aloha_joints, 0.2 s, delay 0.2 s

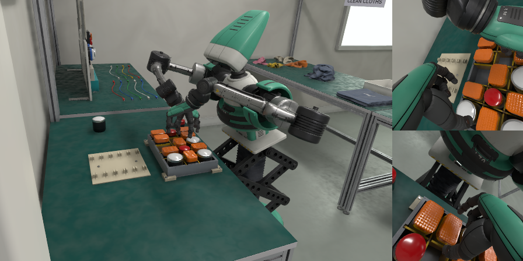R joints 125 21 -100 103 142 -87 -99, 344 13 79, 0 0 -100, -100 9 0, 45, tips 16 6 125, 15 88 125, 7 44 66, -10 40 58, -22 42 53. L joints 135 73 -98 129 104 -63 8, 449 150 146, 0 0 -100, -65 76 0, 47, tips 15 -4 124, 14 -88 125, 6 -44 74, -10 -40 66, -21 -39 60. Torso joints 126. Camera 864 1050 590, -43 -81 -40, -89 45 5
[2.356, 1.279, -1.707, 2.247, 1.816, -1.102, 0.131, 0.49, 0.015, -0.004, 0.124, 0.014, -0.088, 0.125, 0.006, -0.044, 0.074, -0.010, -0.040, 0.066, -0.021, -0.039, 0.060, 2.175, 0.364, -1.752, 1.803, 2.485, -1.518, -1.719, 0.47, 0.016, 0.006, 0.125, 0.015, 0.088, 0.125, 0.007, 0.044, 0.066, -0.010, 0.040, 0.058, -0.022, 0.042, 0.053, 0.126]

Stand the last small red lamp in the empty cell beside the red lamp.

[2.359, 1.277, -1.706, 2.247, 1.817, -1.104, 0.133, 0.49, 0.015, -0.004, 0.124, 0.014, -0.089, 0.125, 0.006, -0.044, 0.074, -0.010, -0.040, 0.066, -0.021, -0.039, 0.060, 2.232, 0.540, -1.773, 1.772, 2.523, -1.534, -1.643, 0.50, 0.015, 0.004, 0.125, 0.015, 0.090, 0.125, 0.007, 0.044, 0.074, -0.010, 0.040, 0.063, -0.021, 0.039, 0.058, 0.125]
